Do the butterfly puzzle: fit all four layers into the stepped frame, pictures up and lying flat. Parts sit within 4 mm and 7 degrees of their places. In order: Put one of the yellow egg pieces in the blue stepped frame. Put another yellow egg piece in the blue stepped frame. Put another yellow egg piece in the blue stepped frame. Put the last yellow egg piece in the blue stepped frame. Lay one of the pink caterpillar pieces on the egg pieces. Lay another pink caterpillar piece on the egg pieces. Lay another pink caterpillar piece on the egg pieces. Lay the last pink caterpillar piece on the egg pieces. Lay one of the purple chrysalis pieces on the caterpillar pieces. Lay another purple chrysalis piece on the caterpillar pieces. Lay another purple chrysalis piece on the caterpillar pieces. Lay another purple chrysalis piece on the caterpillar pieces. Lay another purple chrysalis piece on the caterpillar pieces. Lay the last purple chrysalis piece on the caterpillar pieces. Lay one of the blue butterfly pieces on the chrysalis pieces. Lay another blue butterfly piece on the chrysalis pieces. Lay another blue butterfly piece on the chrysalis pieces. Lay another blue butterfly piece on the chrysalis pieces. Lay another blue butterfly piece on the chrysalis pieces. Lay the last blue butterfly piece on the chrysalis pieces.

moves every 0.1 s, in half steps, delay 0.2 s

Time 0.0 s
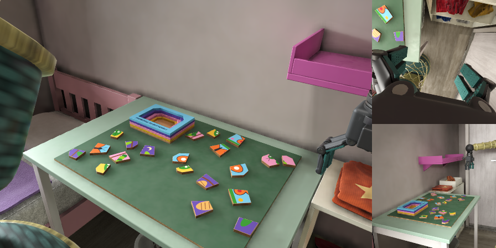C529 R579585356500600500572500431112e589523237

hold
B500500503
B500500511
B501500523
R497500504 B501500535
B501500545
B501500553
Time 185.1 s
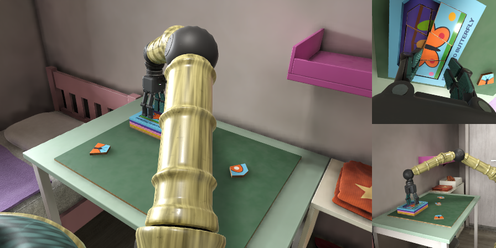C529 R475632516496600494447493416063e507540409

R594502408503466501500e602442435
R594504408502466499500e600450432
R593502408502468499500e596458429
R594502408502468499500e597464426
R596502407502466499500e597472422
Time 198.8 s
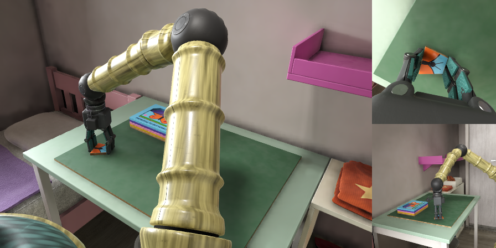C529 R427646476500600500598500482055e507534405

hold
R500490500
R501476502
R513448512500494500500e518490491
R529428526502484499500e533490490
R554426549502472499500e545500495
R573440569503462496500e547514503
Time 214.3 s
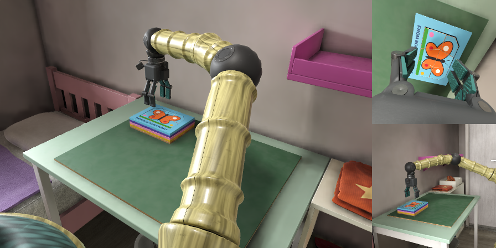C529 R475617517501600502560498580094e531551411

R513458384e571454433
R512468409496500500500
R508476436
R502488468
R498496487
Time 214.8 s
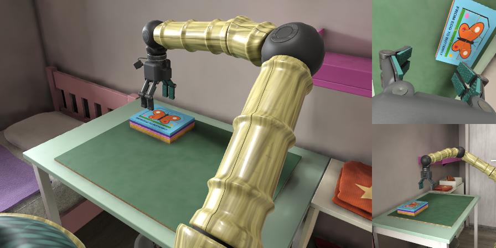C529 R479607487500600502560498580099e552537392

R499500498
hold
hold
hold
R498498501
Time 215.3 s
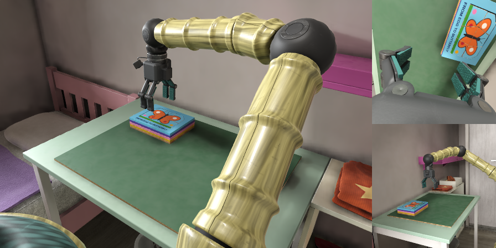C529 R479605482500600500560500580099e554535390

hold
R497500499
hold
hold
hold
hold
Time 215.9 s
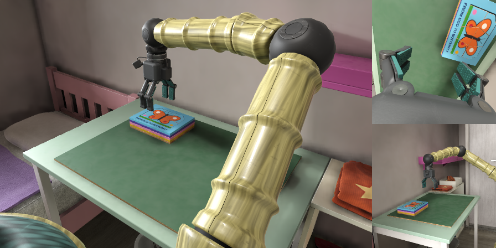C529 R479605482500600500560500580099e554535390

R502498499
hold
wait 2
R498500501
hold
hold
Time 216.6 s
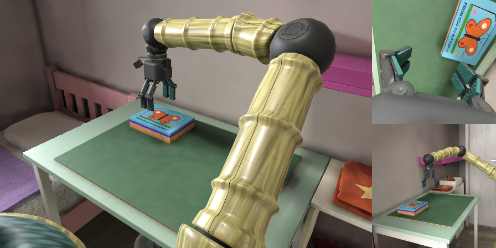C529 R479605482500600500560500580099e554535390

hold
hold
hold
hold
hold
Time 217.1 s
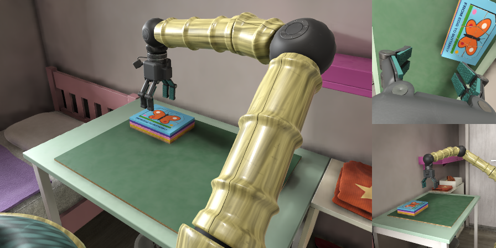C529 R479605483500600500560500580099e554535390

done
